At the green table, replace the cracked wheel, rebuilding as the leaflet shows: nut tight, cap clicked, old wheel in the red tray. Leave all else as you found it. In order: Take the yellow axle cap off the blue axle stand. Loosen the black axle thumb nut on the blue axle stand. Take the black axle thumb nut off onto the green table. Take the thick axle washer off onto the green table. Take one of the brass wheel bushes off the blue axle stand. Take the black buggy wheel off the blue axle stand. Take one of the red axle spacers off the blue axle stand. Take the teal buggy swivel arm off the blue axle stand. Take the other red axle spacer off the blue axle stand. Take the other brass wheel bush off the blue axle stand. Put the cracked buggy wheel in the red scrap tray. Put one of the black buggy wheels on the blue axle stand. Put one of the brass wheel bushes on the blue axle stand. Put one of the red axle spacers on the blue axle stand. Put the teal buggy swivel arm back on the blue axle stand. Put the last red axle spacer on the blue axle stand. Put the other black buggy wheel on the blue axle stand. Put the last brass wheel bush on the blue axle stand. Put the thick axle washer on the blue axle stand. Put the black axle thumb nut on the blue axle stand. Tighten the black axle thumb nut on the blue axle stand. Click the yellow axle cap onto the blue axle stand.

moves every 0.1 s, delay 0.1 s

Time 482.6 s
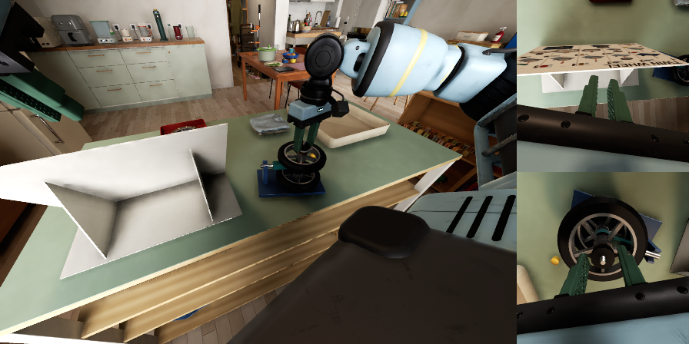C544 R532574351500600500425499434041e603524321 L441525300493585553599500512015e397502215

R500500500501449500500
R500499500500449500500
R500500500500449500500e500503501
R500500500500449500500
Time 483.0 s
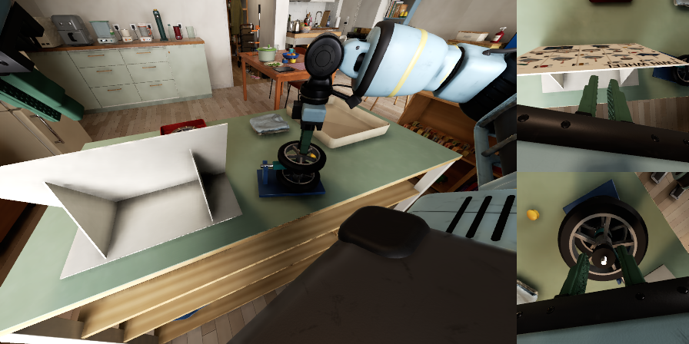C544 R532574351500600500494500400041e603524321 L441525300493585553599500512015e397502215

R500500500500449500500
R499500500501449500500e500503501
R500500500501449501500
R500500500500449501500
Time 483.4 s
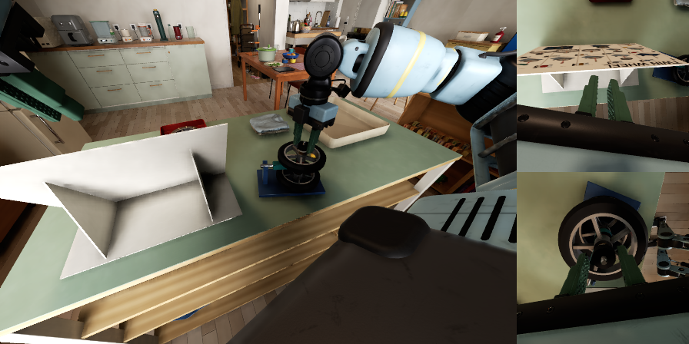C544 R532574351500600500566500425041e603526322 L441525301493585553599500512015e397502215

R500500500500449500500
R500500500501448500500
R500500500501452500500e500504501
R500500500500471500500
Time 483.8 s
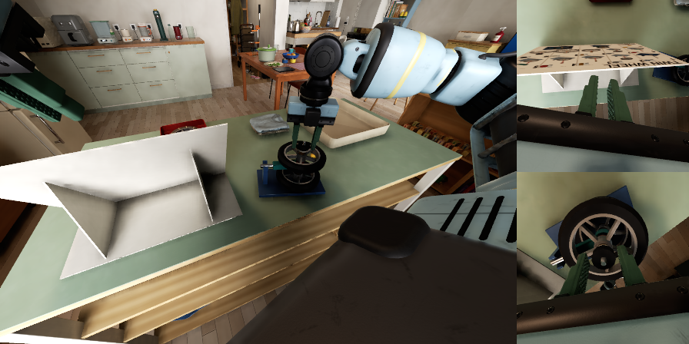C544 R532574351500600500600500493041e603526322 L441525301493585553599500512015e397502215

hold
hold
R500500500500500500460
hold
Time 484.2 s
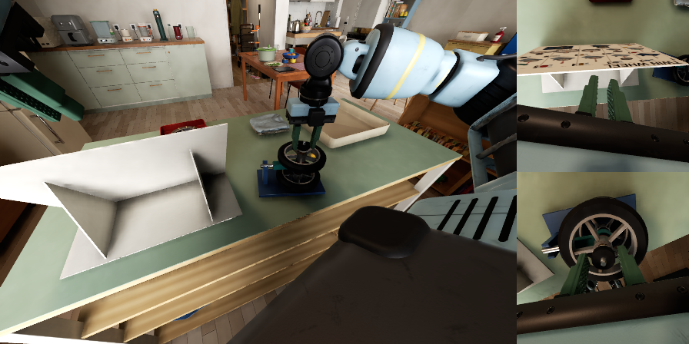C544 R532574351500600500599500510041e603527322 L441525300493585553599500512015e397502215

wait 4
R500501500
hold
hold
R499501500500522500500
R499501500500544500500
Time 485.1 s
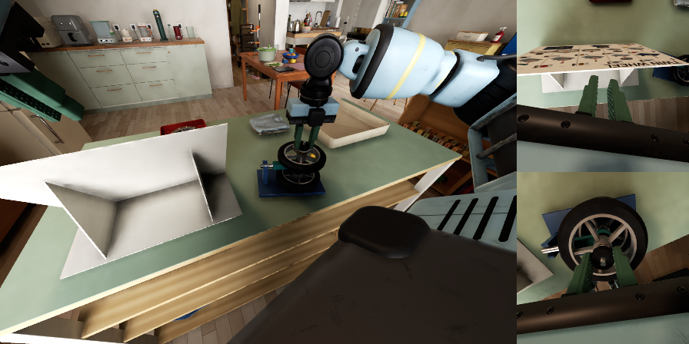C544 R533574351500600500599500511029e603527322 L441525301493585553599500512015e397502215

R499501500500552500500
R499501500500553500500e500500500
R499501500500552500500
R499501500500553500500
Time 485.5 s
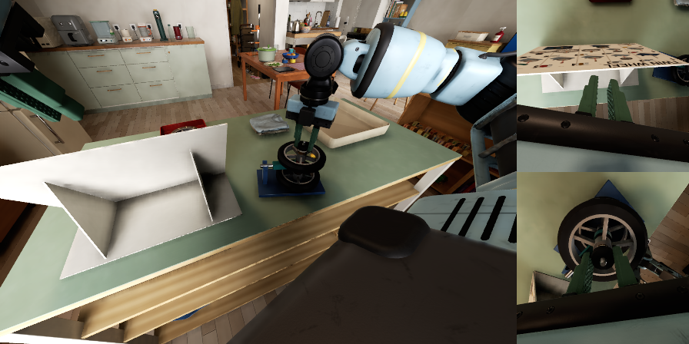C544 R533574351500600500582500442029e603526322 L441525301493585553599500512015e397502215

R499501500499553500500
R499501501499553500500e499501501
R499501501499553500500
R499501501499553500500
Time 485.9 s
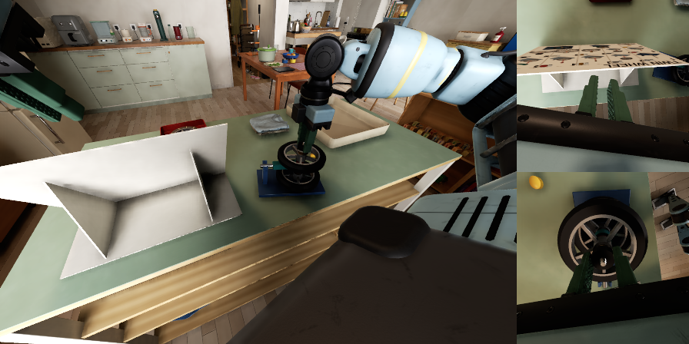C544 R533575351500600500516500401029e603526322 L441525301493585553599500512015e397502215

R498501501499552500500
R498501501499553500500
R499501501499553500500e499499500
R499500502499553500500
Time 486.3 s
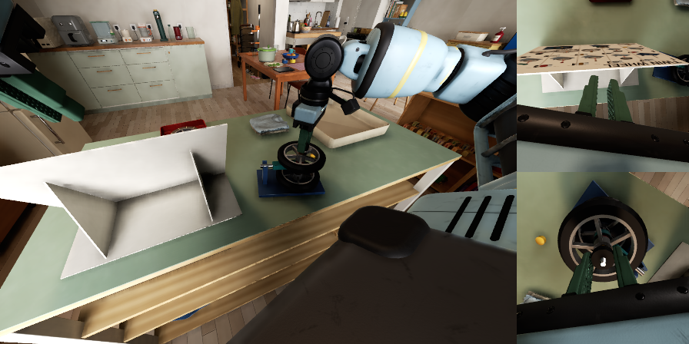C544 R533575350500600501441501419029e603525321 L441526301493585553599500512015e397502215

R499500502499553500500
R499500502499553500500
R499500502499553501500e500500500
R499500502500550501500
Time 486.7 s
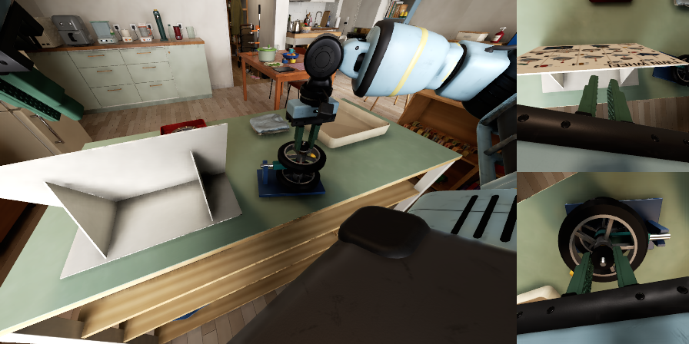C544 R533574350501600500401501485029e603523321 L441525300493585553599500512015e397502215

R499500502500532500500
hold
hold
hold
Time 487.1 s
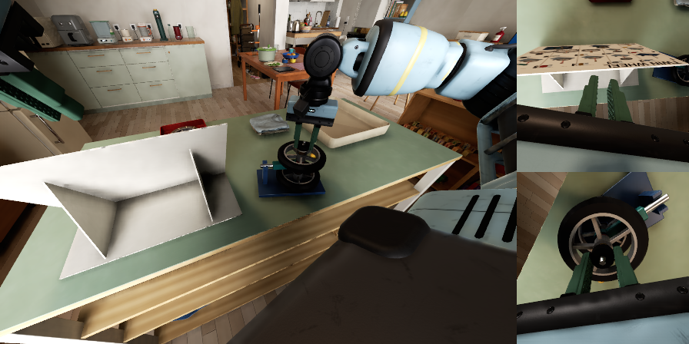C544 R533575350501600500405501530030e603523321 L441525300493585553599500512015e397502215

R499500500500503501516
hold
R499500500500502500500
hold
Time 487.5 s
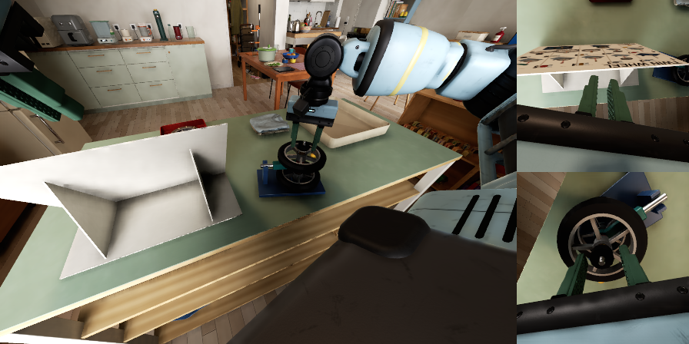C544 R532574350500600500405500532046e603523321 L441525300493585553599500512015e397502215

R501495500
R501485500
R501478502500499500500
R503479504500498500500
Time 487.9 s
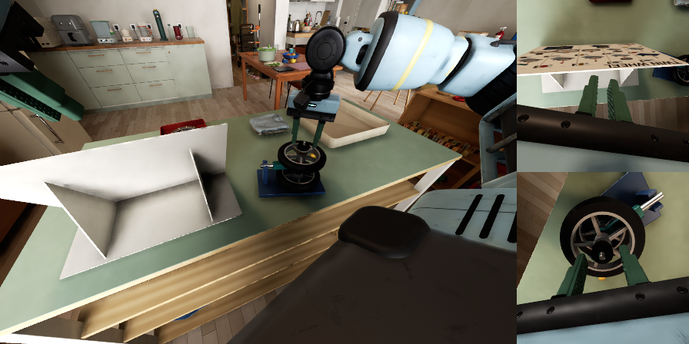C544 R533570351500600500405500532046e603522321 L441525300493585553599500512015e397502215

R509486513500496500500
R517495525500492500500
R523506533500489500492
R526515537500486500500e504513502
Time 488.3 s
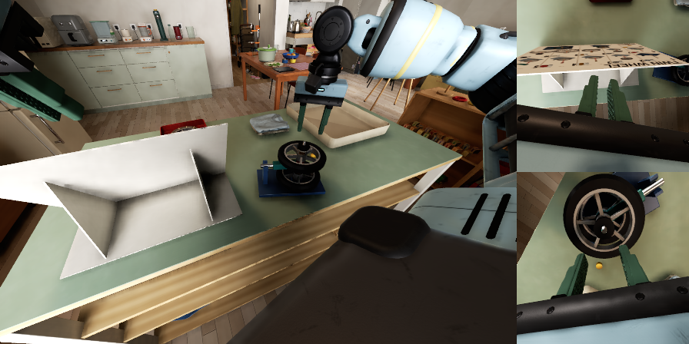C544 R538565359500600500403500524043e603520320 L441525300493585553599500512015e397502215

R526522537501483500500
R524528535501482500500
R522533532501482500500
R520538529501483500500
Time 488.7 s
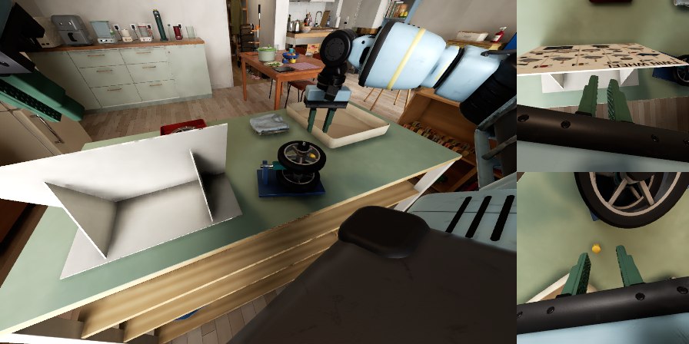C544 R549576374500600500400500498038e604526321 L441526301493585553599500512015e397502215

R516541524501485500500
R511542517500487500500
R506537511501490501500
R503527505501494500500
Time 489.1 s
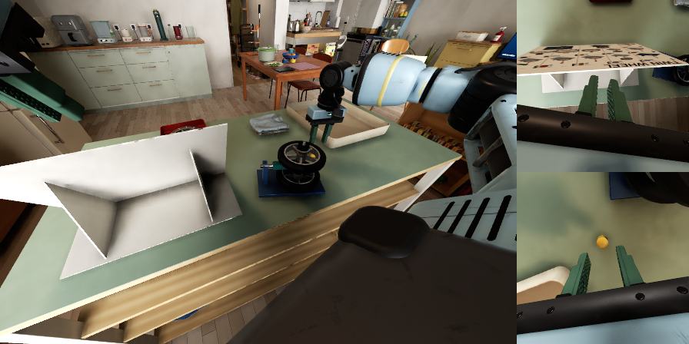C544 R556594383500600499403500476038e603530323 L441525300493585553599500512015e397502215

R501515502501497500500
R499506500
R500502499
hold
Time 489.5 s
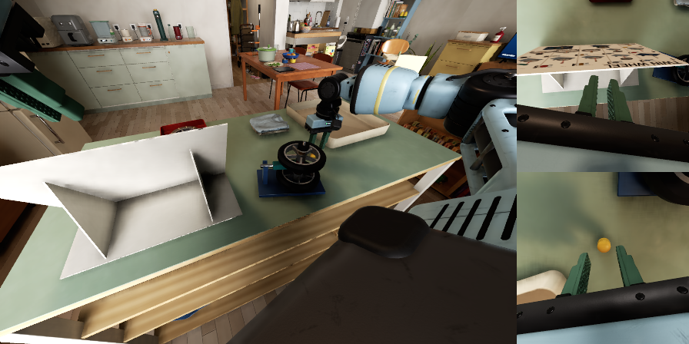C544 R556600384500600500404500472038e602532324 L441525301493585553599500512015e397502215

hold
R499509500
R498517500
R499518501
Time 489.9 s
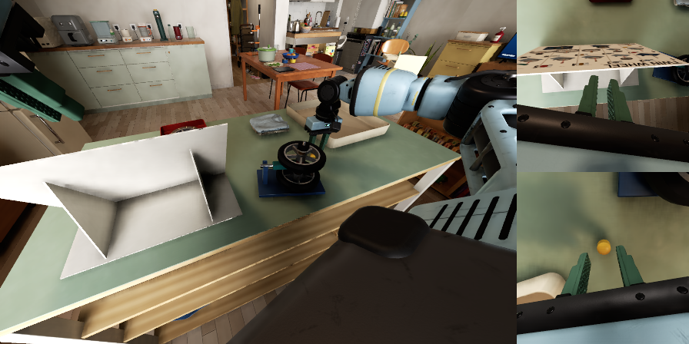C544 R556603384500600500404500472038e602533324 L441525301493585553599500512015e397502215

R500515501
R500511500
R499508500
R499505500
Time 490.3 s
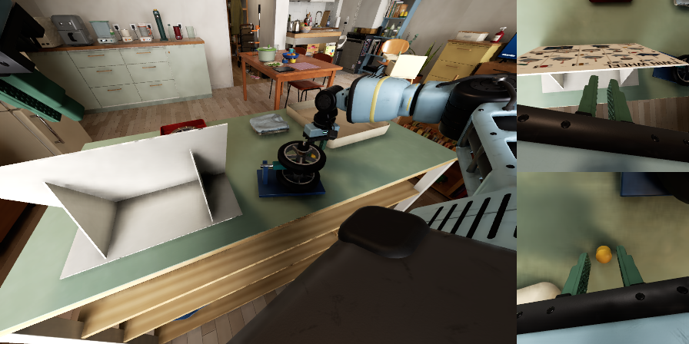C544 R556608384500600500404500472038e601534325 L441525301493585553599500512015e397502215

R500502500
hold
R500500500500500500462
hold
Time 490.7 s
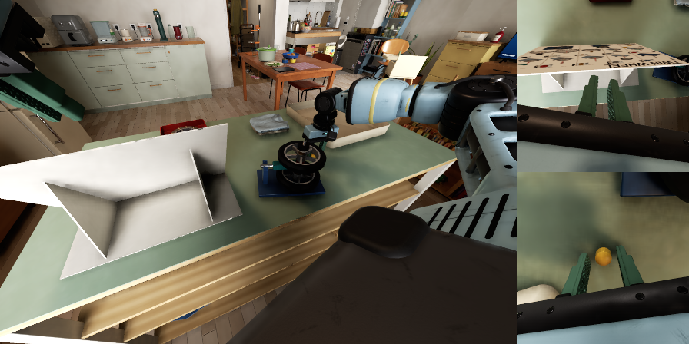C544 R556609384500600500404500472037e601535325 L441525301493585553599500512015e397502215

R500500500
hold
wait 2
R500488500
R500475499e504498498
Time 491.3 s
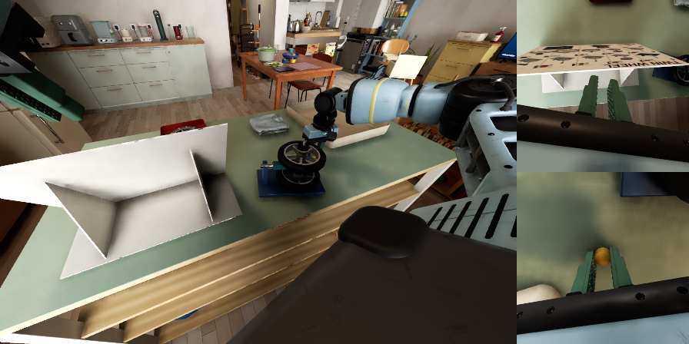C544 R556609384500600500404500472021e601535325 L441525301493585553599500512015e397502215

R498463495
R495456491
R490453485
R486455479
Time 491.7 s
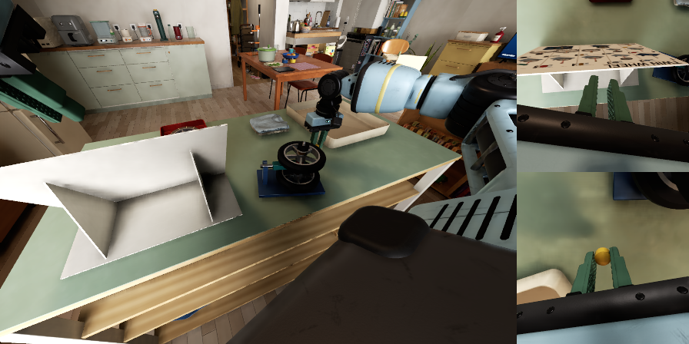C544 R555594382500600501404500472021e603532323 L441526301493585553599500512015e397502215

R483457474
R480460471
R478465468
R476468465499499500500
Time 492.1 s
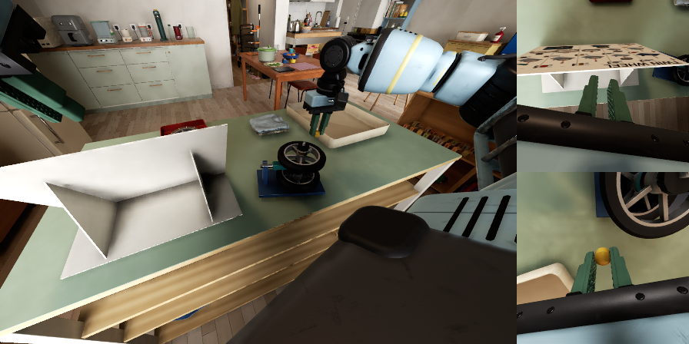C544 R547575372500600501404500473021e605526321 L441526301493585553599500512015e397502215

R475476463e495491500
R475484463
R480494472
R486500481
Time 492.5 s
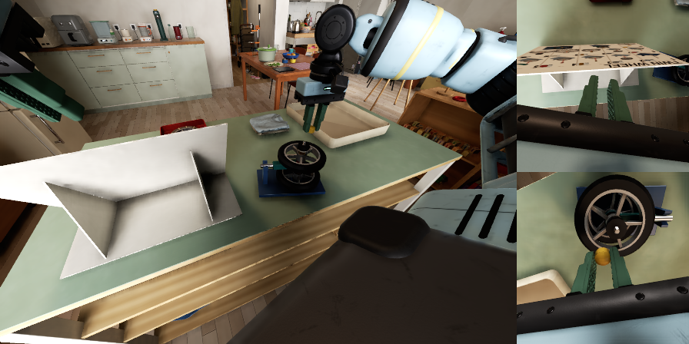C544 R536564356500600501404500472021e604521320 L441525300493585553599500512015e397502215

R493502491
R498501498500500500500
hold
hold
R500507500
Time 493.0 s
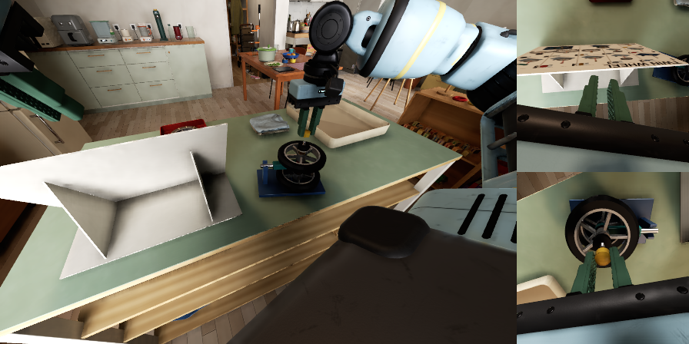C544 R532564351499600501404500472021e602520320 L441525300493585553599500512015e397502215

R501514501
R501516501
R500512500
R500507500
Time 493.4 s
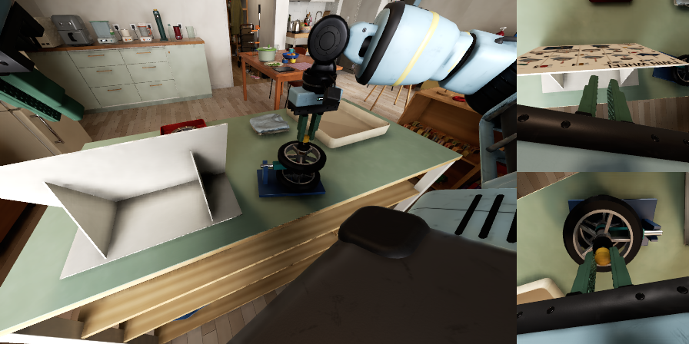C544 R533568351499600500404500472021e603522321 L441525300493585553599500512015e397502215

hold
hold
R500505501
R500503502
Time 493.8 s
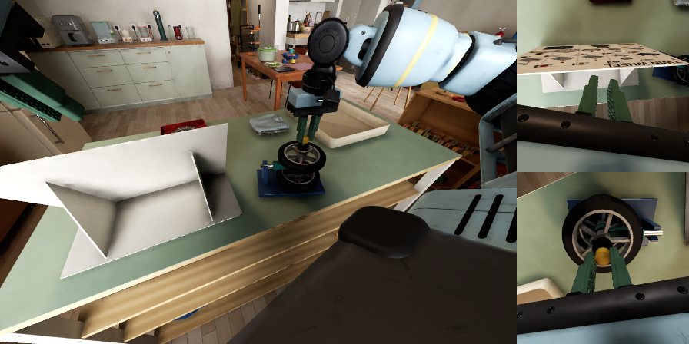C544 R532569351499600501404500472021e603522321 L441525301493585553599500512015e397502215

R499503501
hold
R499503499
hold
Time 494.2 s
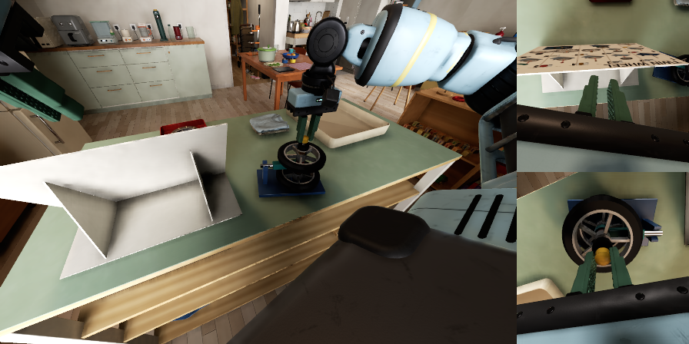C544 R532569351500600501404500472021e603521321 L441525300493585553599500512015e397502215

hold
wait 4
R500503499
R501503499
R502502501
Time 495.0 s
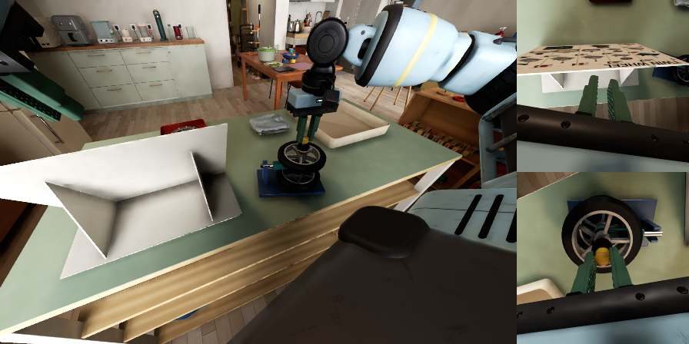C544 R532569351500600501404500472021e603522321 L441525300493585553599500512015e397502215

hold
hold
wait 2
R501502501
R500504500
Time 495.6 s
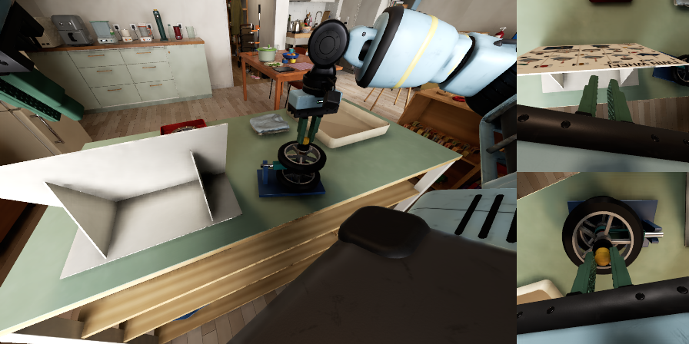C544 R533569351499600500404499472021e603522321 L441525300493585553599500512015e397502215

hold
hold
hold
R500506501
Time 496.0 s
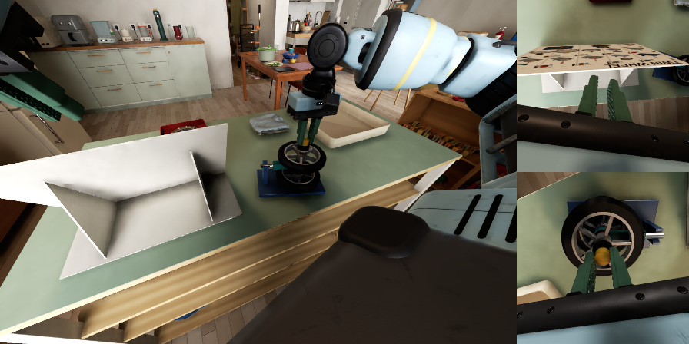C544 R533570350499600500404500472021e604522321 L441525300493585553599500512015e397502215

R500511501
R500510501
R500510501
hold
hold
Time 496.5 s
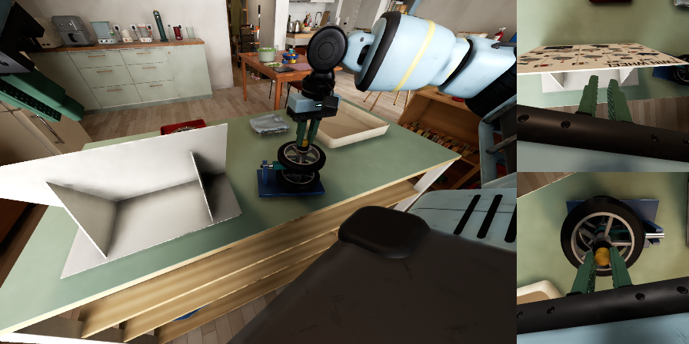C544 R532571351499600501404500472021e603523321 L441525301493585553599500512015e397502215

R500506501
R500502501
R500499501
R500498501
R500497501
